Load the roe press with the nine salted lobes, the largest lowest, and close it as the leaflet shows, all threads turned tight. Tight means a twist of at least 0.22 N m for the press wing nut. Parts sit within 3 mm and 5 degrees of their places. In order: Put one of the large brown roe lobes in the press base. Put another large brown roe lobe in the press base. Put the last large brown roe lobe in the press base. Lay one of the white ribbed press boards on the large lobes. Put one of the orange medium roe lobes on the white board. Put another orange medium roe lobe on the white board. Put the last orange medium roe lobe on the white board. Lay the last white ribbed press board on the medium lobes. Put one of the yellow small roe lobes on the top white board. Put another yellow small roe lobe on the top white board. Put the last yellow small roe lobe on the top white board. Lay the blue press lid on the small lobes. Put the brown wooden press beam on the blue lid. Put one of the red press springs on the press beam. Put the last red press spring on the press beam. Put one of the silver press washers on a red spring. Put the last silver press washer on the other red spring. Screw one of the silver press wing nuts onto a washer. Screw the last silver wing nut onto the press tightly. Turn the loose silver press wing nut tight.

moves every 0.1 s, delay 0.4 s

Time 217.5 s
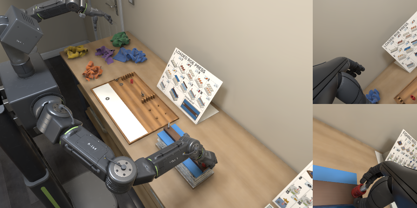C546 R555733387499600504600501507029t513518605i520560605m505559605r492534552l482533547e471672340 L425658561517598509414520454080t513510603i518411604m503410605r489410602l476412586e324642542

hold
R499497500
R499492499
R499484499
R499472499
R499461500
R499456500
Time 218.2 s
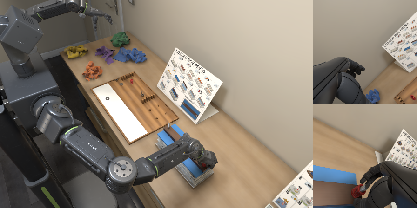C546 R555732387499600504600501507030t513518605i520561605m505560605r492534555l482533550e471672340 L425658561517598509414520453080t513510603i518411604m503410605r489410602l476412586e324642542

R499459500
R498469500
hold
hold
hold
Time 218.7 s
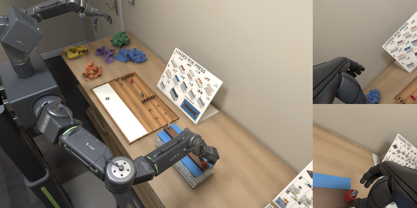C546 R555722386499600504600500507030t513518605i520561605m505560605r492534555l482533550e471669339 L425658561517598509414520453080t513510603i518411604m503410605r489410602l476412586e324642542

hold
B500501500
B500506500
R499499500 B500515500
B500527500
B500539499
